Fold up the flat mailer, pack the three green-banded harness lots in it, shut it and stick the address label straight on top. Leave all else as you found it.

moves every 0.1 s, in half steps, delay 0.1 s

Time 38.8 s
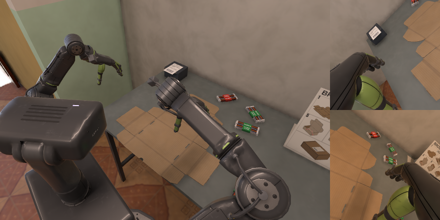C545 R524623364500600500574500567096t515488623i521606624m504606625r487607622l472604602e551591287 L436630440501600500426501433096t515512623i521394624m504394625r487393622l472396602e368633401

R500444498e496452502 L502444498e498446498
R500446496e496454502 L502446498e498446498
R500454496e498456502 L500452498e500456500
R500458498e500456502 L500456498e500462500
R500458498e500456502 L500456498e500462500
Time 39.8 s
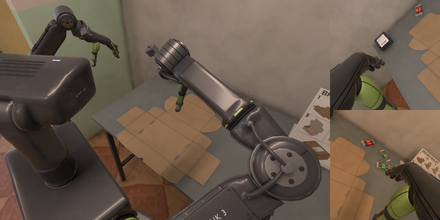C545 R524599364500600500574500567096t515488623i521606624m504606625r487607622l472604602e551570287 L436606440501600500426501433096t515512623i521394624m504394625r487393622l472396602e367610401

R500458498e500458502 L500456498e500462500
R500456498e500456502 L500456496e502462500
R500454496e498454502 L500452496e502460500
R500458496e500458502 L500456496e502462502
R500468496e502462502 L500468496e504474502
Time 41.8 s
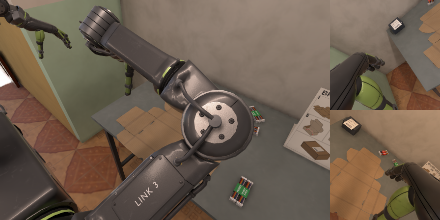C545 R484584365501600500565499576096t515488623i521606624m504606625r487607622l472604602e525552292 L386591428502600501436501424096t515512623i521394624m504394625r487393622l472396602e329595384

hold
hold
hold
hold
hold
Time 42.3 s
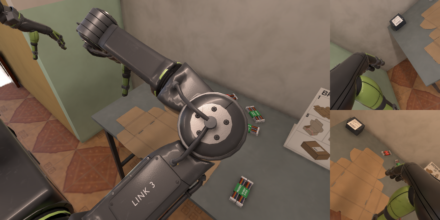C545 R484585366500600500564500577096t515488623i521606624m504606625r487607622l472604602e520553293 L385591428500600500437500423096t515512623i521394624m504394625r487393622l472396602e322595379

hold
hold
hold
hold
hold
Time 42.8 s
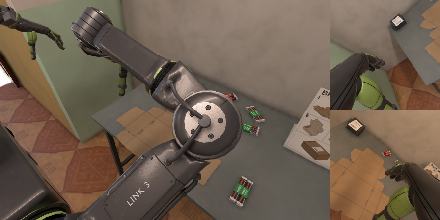C545 R482585365500600500564500577096t515488623i521606624m504606625r487607622l472604602e520553293 L383591427500600500437501423096t515512623i521394624m504394625r487393622l472396602e322595379

hold
R494500498500500502500
R492502499502498506500
R488508503501498510500e502504502
R484512505501496516500e502504500
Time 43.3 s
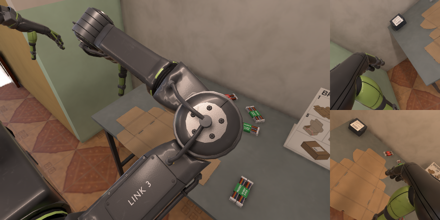C545 R480586366496600500563502578096t515488623i521606624m504606625r487607622l472604602e520554293 L383591427501600500437501423096t515512623i521394624m504394625r487393622l472396602e322595379

R477514508502496520500e504506502
R471514510502496526500e506510502
R463516511501496532500e506512502
R459518513503496536500e508516503
R455514515505498541500e510516503
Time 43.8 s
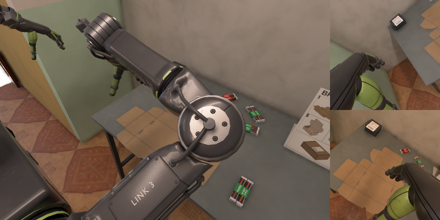C545 R472590369474597501558515580096t515488623i521606624m504606625r487607622l472604602e522555293 L383591427501600500437500423096t515512623i521394624m504394625r487393622l472396602e322595379

R451510516504498546500e510518503
R448504518504500552500e512520501
R448496518504504556500e512522501
R450488520503506560500e514524501
R454480524503508566500e514526501
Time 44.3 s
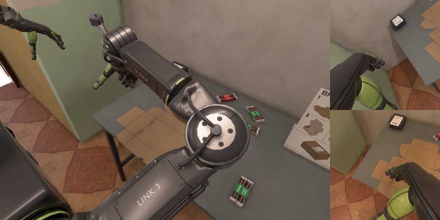C545 R455591376429570505544539581096t515488623i521606624m504606625r487607622l472604602e525562294 L383591427501600500437500423096t515512623i521394624m504394625r487393622l472396602e322595379

R460470529503512570500e514528499
R471460532502518574500e514530499
R485452537502522576500e514530497
R501446542502524578500e514530497
R519446546502528580500e512532501
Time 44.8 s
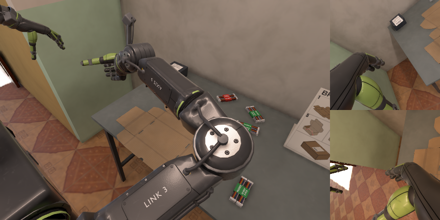C545 R447579385403517518524559577096t515488623i521606624m504606625r487607622l472604602e528568293 L383591427501600500437500423096t515512623i521394624m504394625r487393622l472396602e322595379

R532444547502530580500e512532499
R545450546502532576500e508530503
R555458544502534572500e506526504
R557468543503538568500
R557484541499542562500e497518514
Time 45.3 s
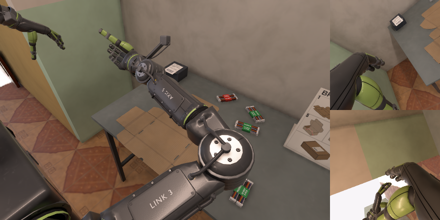C545 R459564400424452543500566575096t515488623i521606624m504606625r487607622l472604602e531576294 L383591427501600500437500423096t515512623i521394624m504394625r487393622l472396602e322595379

R551502536494542556500e492518519
R546520534486542549500e486514527
R534538533476540546500e481512533
R526550532468538552500e475512540
R520558532461536567500e470516544
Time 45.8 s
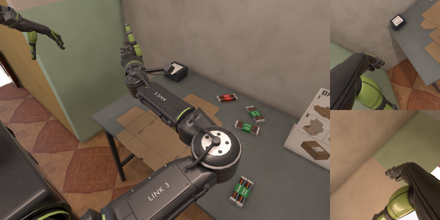C545 R473568411475434571493574567096t515488623i521606624m504606625r487607622l472604602e529580299 L383591427501600500437500423096t515512623i521394624m504394625r487393622l472396602e322595379

R519566534457538593500e464522549
R518568531459538609500e460526551
R516568525465536614500e460528547
R517568517469536610500e469530534
R515574511470538606500e472536530
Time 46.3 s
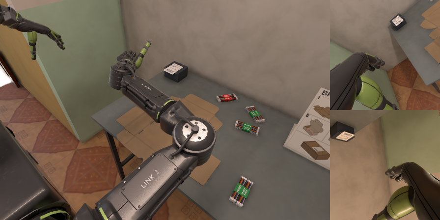C545 R481588421547477585443566549096t515488623i521606624m504606625r487607622l472604602e520587311 L383591427501600500437501423096t515512623i521394624m504394625r487393622l472396602e322595379

R514582505468542604500e470538530
R514594499466546604500e476538522
R511604491460546599500e479548516
R505600482459542589500e481544515
R500596476460538579500e485542509
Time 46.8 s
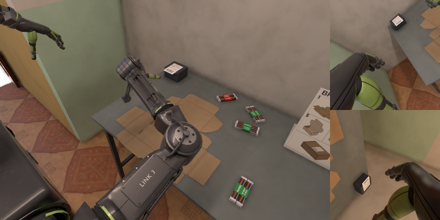C545 R485617421559559555425516564096t515488623i521606624m504606625r487607622l472604602e514597317 L383591427501600500437500423096t515512623i521394624m504394625r487393622l472396602e322595379

R494582473463534567500e485540507
R490568471465528559500e490534503
R490558471468524552500
R492548475473520542500
R490538479477516536500
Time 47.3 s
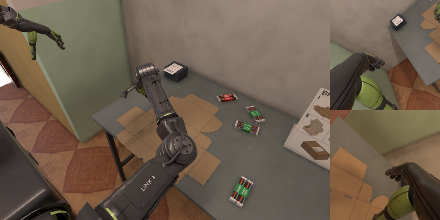C545 R481640412520597513442500582096t515488623i521606624m504606625r487607622l472604602e511609318 L383591427501600500437501423096t515512623i521394624m504394625r487393622l472396602e322595379

R489528481482512531500
R491520483486510523500
R495512488489508515500
R497506492493504510500
hold
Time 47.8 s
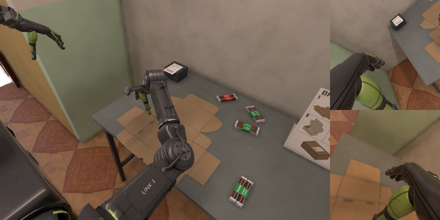C545 R478646409500600500449500586096t515488623i521606624m504606625r487607622l472604602e510613318 L383591427501600500437500423096t515512623i521394624m504394625r487393622l472396602e322595379

R500500496
hold
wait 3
R500496496e500494502
R500494494e502492502
Re502494500
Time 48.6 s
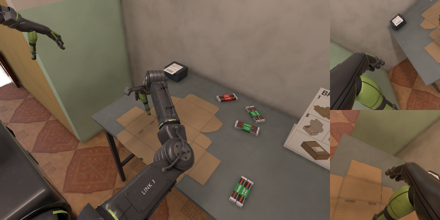C545 R478646409500600500449500586096t515488623i521606624m504606625r487607622l472604602e510613317 L383591427501600500437500423096t515512623i521394624m504394625r487393622l472396602e322595379

hold
hold
R500508498t500502501i500498501m500497500r500497500l500498501 L512516501502500496500t500498501i500503501m500503500r500503500l500502501
R500520496t500507502i500496501m500498500r500495500l500496502 L526534504504500494500t500493502i500504501m500502500r500506500l500504502
R500528496t500504501m500496500l500497501 L530544504504500494500t500496501m500504500r500504500l500503501
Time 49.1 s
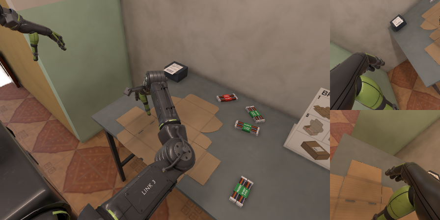C545 R478648408500600500449500586096t515490624i521603625m504604625r488604622l472602603e510614317 L386595428503600502437503423096t515510624i521397625m504396625r488396622l472398603e322599380

R500526498t500508502i500496501m500498500r500495500l500497502 L530544504506502494500t500492502i500503501m500502500r500505500l500504502
R500526498t500520503i500490503m500495501 L530542504507502492500t500479503i500510503m500506501
R498526496t500504500i500495500m500495500r500495500l500496502 L532542504507500492500t500496500i500505500m500505500r500505500l500504502
R500526496i500498499l500498501 L530542504505500492500i500501499r500504500
R500526496t500493498m500496500r500495500l500498501 L530542504504500494500t500507498i500498498m500504500r500505500l500504502
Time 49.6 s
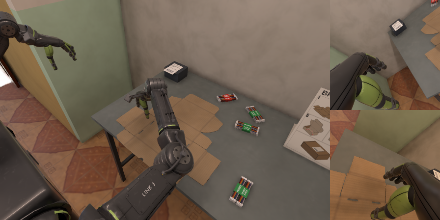C545 R478656408500600500449500586080t515501626i521595626m504598625r488597622l472597606e510618316 L394607430509599506437510423080t515499626i521405626m504402625r488403622l472403606e325611380

R500526496t500499499i500499499m500495500 L530542506506500494500t500501499i500501499m500505500r500504500
R500524496t500506501i500497501m500498500r500496500l501495502 L530542506507502492500t500498499i500504500m500505500r500505500l501504502
R500526498t501523500i500488501m500494500r500497500 L530542504505502492500t500497500i500505500m500505500r500504500
R498526498t500502500i500496500r500495500 L530542504505500492500t500496500i500505500m500505500r500505500l500505502
R498524498t500497499i500500499m500495500l500496501 L530544504507500492500t500495500i500505500m500505500r500504500l500504501
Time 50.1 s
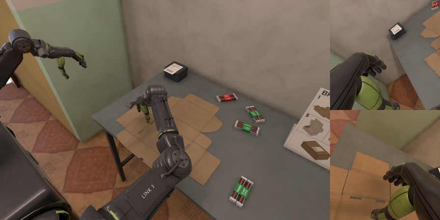C545 R478663408500600500449500586061t516513626i521587626m504591626r488591622l473593608e508622315 L402620433515598511437518424074t515498625i521409625m504410626r488410622l473408608e328622379

R500524496t499496499i500500499m500495500r500495500l500494502 L530542504506500494500i500505500m500505500r500505500l500505501
R500526496t500500499i500497500m500495500 L530542504504500494500t500496500i500505500m500505500r500504500
R500526496i500496500m500495500r500495500l500495501 L532542506505500492500t500496500i500505500m500505500r500505500l500504500e507528489
R498526498t500503500i500495500m500496500l500497500 L530542506507500492500t500496500i500505500m500505500r500504500
R498524498t500504500 L530542506507500492500t500496500i500505500m500505500r500505500l500504500
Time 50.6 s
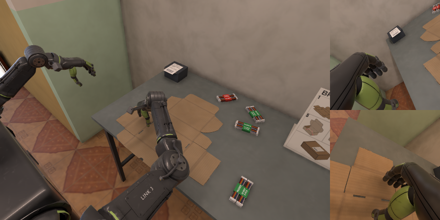C545 R478671408500600500449500586062t515508624i521585626m504584626r488584622l473585610e507625315 L411632436520597516438525425059t515491625i521417625m504417626r488417622l473416609e330630376

R500514498t500509500i500497500m500498500 L530542504507502492500t500496500i500505500m500504500r500504500l500503500
Rt501518498i500492500m500494499 L530542506506502494500t500496500i500505500m500505500r500505500l500504500
Rt500504500i500497500m500498500 L530542506506500494500t500496500i500505500m500504500r500504500l500504500
R500496496t499494500i500501500m500501500 L530540504505500492500t500496500i500505500m500505500r500505500l500504500
Rt499490501 L530542504505500492500t500496500i500505500m500504500r500504500l500504500
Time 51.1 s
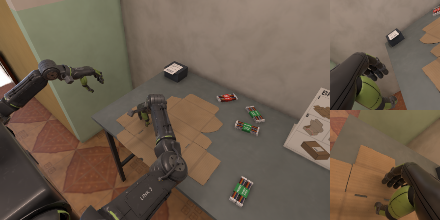C545 R478673408500600500449500586045t516520624i521579626m504580625r488583622l473585609e506626315 L418643438525595520439532427047t515486625i521424625m504424626r488424622l473421609e333637373

L530542506507500492500t500495500i500505500m500505500r500505500l500504500
L530542506507500492500t500495500i500504500m500504500r500504500l500504500
L530542506506500494500t500495500i500505500m500506500r500505500l500504500
L530542506504500494500t500495500i500504500r500504500l500504500
L532542506505500492500t500495500i500505500m500506500r500505500l500505500
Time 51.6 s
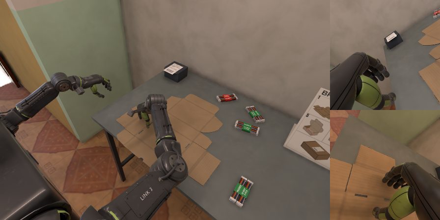C545 R478673408500600500449500586055t515512625i521582626m504582625r488583622l473585609e506626315 L427656441531592525441539429031t515478625i521432625m504432626r488432622l472428609e340648369

L530542506507500492500t500495500i500504500l500505500
L530542504507500492500t500495500i500505500m500505500r500505500l500505500
L530542504507500492500t500495500i500504500l500505500
L528538506506500494500t499495500
L518522503t500497499m500501499
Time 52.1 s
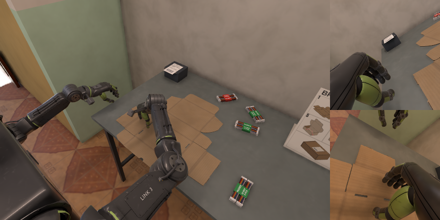C545 R478673408500600500449500586055t515512625i521582626m504582625r488583622l473585609e506626315 L435668444537588529444546432018t515471625i521438626m504438626r488438622l472436609e347655365

L506506498t500490498i500505499m500503499
Lt500498500i501500500m499500500
Li500499500m500499500
hold
hold
L500496498
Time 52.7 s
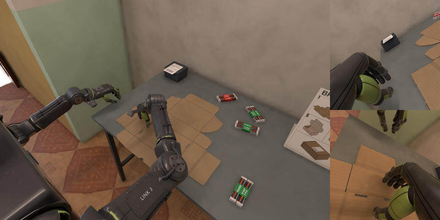C545 R478673408500600500449500586055t515512625i521582626m504582625r488583622l473585609e506626315 L436669444537588530444547432014t515467624i521439625m504438625r488438622l472436609e348656365

L500494496
hold
hold
hold
R500520498
R500542498
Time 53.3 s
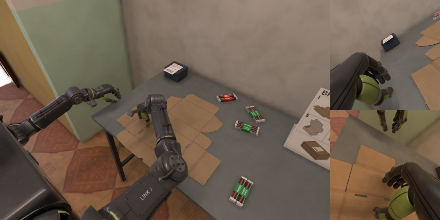C545 R478674408500600500449500586055t515512625i521582626m504582625r488583622l473585609e506627315 L436669443537588530444547432014t515467624i521439625m504438625r488438622l472436609e348656365

R500546496
R500536496e494506502
R498530496e498498502
R500522498e498496502
R500520496e496500504
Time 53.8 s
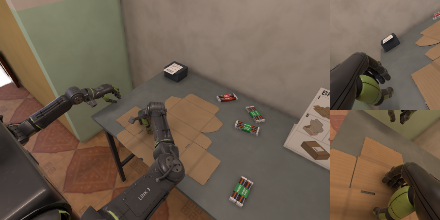C545 R478683409500600501449499586054t515512625i521581625m504581625r488583622l473585609e505628315 L436669443537588530444547432014t515467624i521439625m504438625r488438622l472436609e348656365

R502524496e494502504
R502524494m500502500e494504502
R498524496i500503501m500503501e494504502 L500500502
R472524502i500504501e483496513
R445524510t501501500e470488522
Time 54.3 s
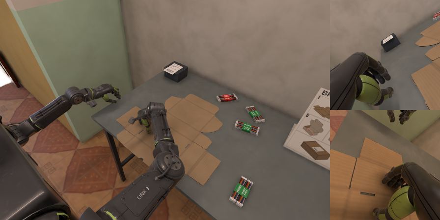C545 R476683410500600502450498587055t514509625i520577625m504581625r488583622l473585609e504626316 L436669443537588530444547432014t515467624i521439625m504438625r488438622l472436609e348656365

R437524509496500500500t502503500i501509501m499503501e464494525
R449524506t502504500i502510500e467502517
R464524501t502504500m500503501
R478524496i502510500m500504501
R497524490t503505500i502508500m501504501
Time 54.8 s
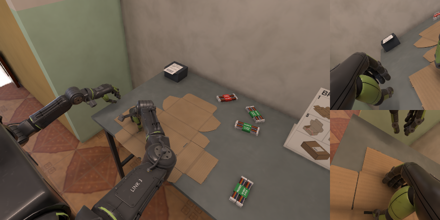C545 R466683413499600502450498587057t514509624i521581625m503581625r488583622l473585609e498624321 L436669443537588530444547432014t515467624i521439625m504438625r488438622l472436609e348656365

R511524487t503505500i502508500m501505501
R511524487
Rt502503500
Ri500501500
Ri499501500
Rt500505500i499496500m500499500 L504502498
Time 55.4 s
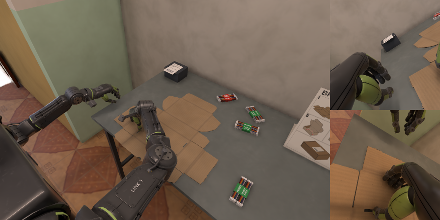C545 R467683412499600501450499586059t515513624i522588625m504585625r488583622l473585609e500624320 L435669443537588530444547432014t515467624i521439625m504438625r488438622l472436609e348656365

Rt500509500i499493501m500497501 L514516495
R507524492t501512499i499492500m500496500 L527532492
L533540491
Rt501508499r500496500l500496500 L531540488
R507522490t501505500i499495501m500498501 L519524493
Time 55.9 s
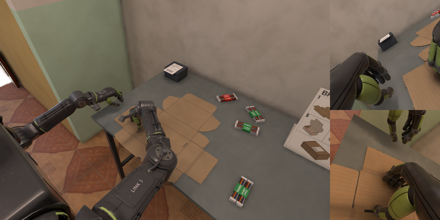C545 R467684412498600502449497586054t515516624i522587625m504584624r488583622l473585609e500625320 L441676442537588529444547432014t515467624i521439625m504438625r488438622l472436609e354660362

Rt501503500 L508508497
Rt500502500i499496500m500499501
Rt500501500i499497500
Rt501500500
Ri499498500m500500501
Rt501499500 L500500500
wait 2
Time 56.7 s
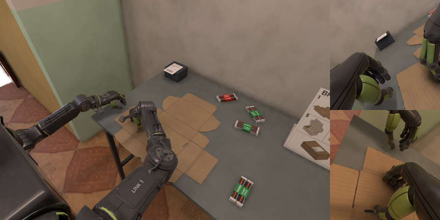C545 R467684412498600503449497586054t515516624i522586625m504584624r488579622l473581609e500625320 L442678441537588530444547432014t515467624i521439625m504438625r488438622l472436609e354661362

hold
R507528490
R507534490
L502500500
hold
R509534491
hold
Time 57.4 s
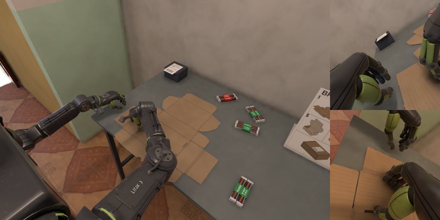C545 R467684413498600503449496586054t515515624i522586625m504583624r488579622l473581609e499625320 L442678441537588530444547432014t515467624i521439625m504438625r488438622l472436609e354661362

hold
Rt500499500 L502504500
L502508500
L504512500
L504512500
R509534489 L504512500
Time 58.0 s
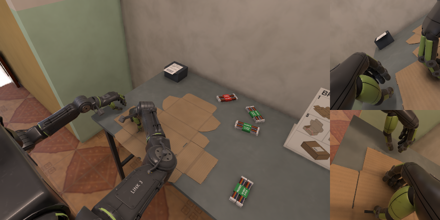C545 R467684413498600503449496586054t515515624i522585625m504582624r488579622l473581609e499625320 L442680441537588530444547432014t515467624i521439625m504438625r488438622l472436609e355661361

L502512500
L502512500
L504512500500500498500
L504512500
L502510500
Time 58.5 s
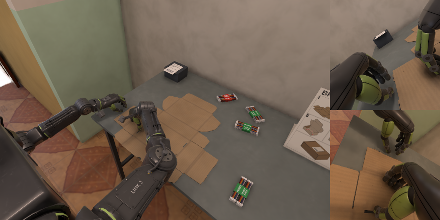C545 R467684413498600503450496586054t515515624i522585625m504583624r488579622l473581609e499625320 L442684441538588530444547432014t515467624i521439625m504438625r488438622l472436609e355662360

L502508500
hold
R502500500500500500500 L502500500
hold
Rt500497500r500503500l500504500 Lt500503500
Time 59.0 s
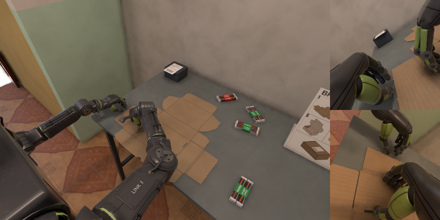C545 R467683413498600504449495586055t515514624i521585625m504583625r488579622l473581609e500625319 L442684441538588530444547432013t515466624i521439625m504438625r488438622l472436609e355662360

Rt500501500r500499500l500499500
Rt500499500r500503500l500503500 Lt499503501
Lt499504501
hold
R505516492496500498500 L502502496t499504501
R507534487492500495500 L504504494500500502500
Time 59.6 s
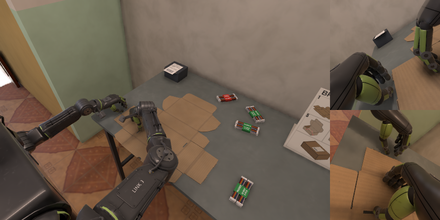C545 R467683413498600504450496586055t515514624i521584625m504583625r488582622l472585609e500625319 L443684441538588530444547432013t515466624i521439625m504438625r488438622l472436609e355662360

R509538483490500495500 L507504492
R509540485 L511504491t500505501
L517504489
L521504488t501506502
L517504489
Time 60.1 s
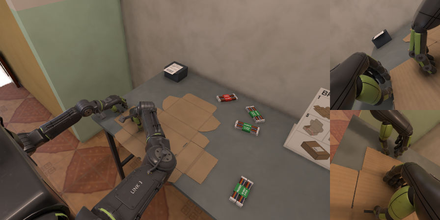C545 R467684413498600504450496586056t515514623i521586625m504584624r488583622l472585609e499626320 L444684439537588530444547432013t513466624i521439625m504438625r488438622l472436609e357663359

Rm500499501 Lt505506502
Lt507506502
Lt509506502
Lt510506502
L513502493t511506501
R505540488 L519498487t512506501
L521488486t513506501
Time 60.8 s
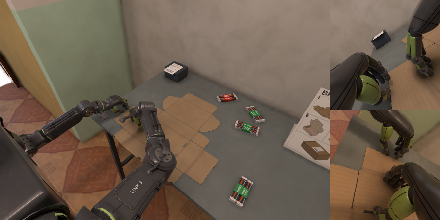C545 R467684413498600504450496586056t514513623i520585625m504583624r488583622l472585609e499626320 L446684438536588531444547432015t508468624i521439625m504438625r488438622l472436609e358664358

R505540488 L519476485t516505502
L517470485t519504502
R505540486 L517470483t521503501
L519474483t523503501
L521476482t524503501
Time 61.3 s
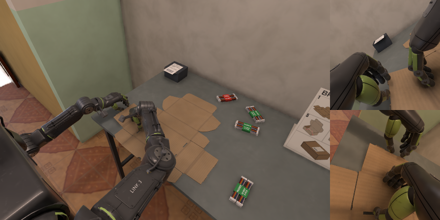C545 R467684413498600504450496586056t514512623i520584625m504582624r488583622l472585609e499626320 L447677437536588531443547432015t507468624i521439625m504438625r488438622l472436609e359664359

L526478480t525503501
L528482478t525503500
L530486478t526503500
R507540487 L532492478t525504500
R507540487 L527500482
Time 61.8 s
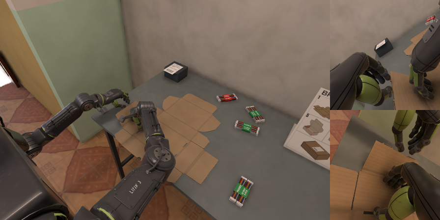C545 R467684413498600504450496586056t514513623i520584625m503583624r488583622l472585609e499626320 L450669434537588531444548433011t518464623i521439625m504438625r488438622l472436609e362664360

R509540487 Lt514509501
R509540487 Lt507512503
Lt502514504
Rt501499501i501498501 L506516500t499515504
Lt494517505
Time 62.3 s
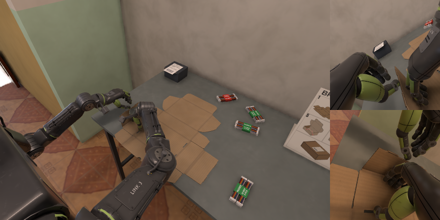C545 R467684413498600504450496586056t514515623i520586625m504584624r488583622l472585609e499626320 L452668432538587530444548432008t535462621i521439625m504438625r488438622l472436609e364665360

Lt492518505
Rt501500501i501497501m500498501 Lt491519505
R507540489t501501500i500496500 Lt490520504
Rt501502500m500497500 Lt490520504
Lt490520503
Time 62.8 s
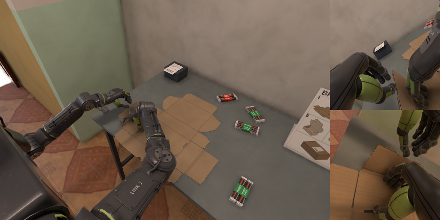C545 R467684413498600504450496586055t515515624i520586625m504584624r488583622l472585609e499626320 L452667432539587530445548432011t522464623i521439625m504438625r488438622l472436609e364665360

Rt501504501m500498501r500496500l500498500 Lt492520503
Rt501503500l500495500 Lt496520502
Ri501498501
Rt501502500 Lt506516502
Lt510513503
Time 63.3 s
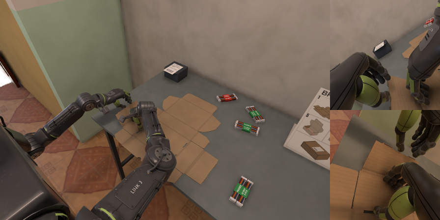C545 R467684413498600503450496586055t515515624i520585625m504584624r488579622l472580609e499626320 L452668433537588531444548432020t504473624i521439625m504438625r488438622l472436609e364665360

Rt500501501 Lt513510503
Rt500498501m500499501r500504500l500505500 Lt507495500
Lt502486498
R507534487 L495498510t499486498
R507514487 L472490526
